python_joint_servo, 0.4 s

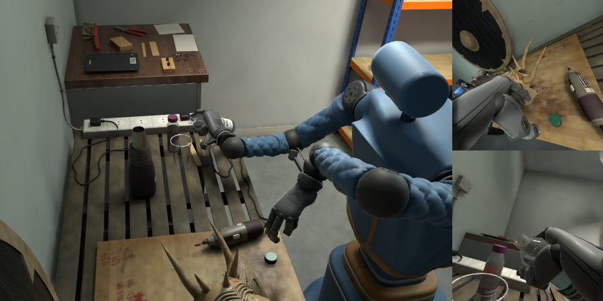R joints 39 29 -25 101 -56 -101 92, 608 -472 97, 46 -69 -55, -11 -66 74, 10, tips 17 29 121, 25 61 122, 6 50 122, -13 55 118. L joints 133 19 -112 128 -100 92 -42, 467 99 118, 0 0 -100, -84 -55 0, 52, tips 17 -12 124, 27 -81 125, 6 -81 125, -13 -40 66. Torso joints 201. Camera 826 885 961, -20 -79 -58, -98 20 5
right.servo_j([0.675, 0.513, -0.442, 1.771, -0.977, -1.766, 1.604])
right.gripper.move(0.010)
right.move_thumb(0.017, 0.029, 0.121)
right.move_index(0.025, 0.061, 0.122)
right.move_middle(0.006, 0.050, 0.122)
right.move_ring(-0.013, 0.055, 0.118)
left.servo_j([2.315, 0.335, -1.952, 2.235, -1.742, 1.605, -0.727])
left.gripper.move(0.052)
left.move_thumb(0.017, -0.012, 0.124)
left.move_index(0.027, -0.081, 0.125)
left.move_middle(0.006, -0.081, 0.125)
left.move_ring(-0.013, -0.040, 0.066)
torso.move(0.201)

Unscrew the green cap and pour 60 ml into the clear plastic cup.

right.servo_j([0.678, 0.512, -0.441, 1.773, -0.974, -1.768, 1.593])
right.gripper.move(0.000)
right.move_thumb(0.019, 0.055, 0.112)
right.move_index(0.025, 0.053, 0.119)
right.move_middle(0.006, 0.046, 0.120)
right.move_ring(-0.013, 0.052, 0.117)
left.servo_j([2.424, 0.476, -1.897, 2.321, -1.737, 1.528, -1.005])
left.move_ring(-0.013, -0.041, 0.066)
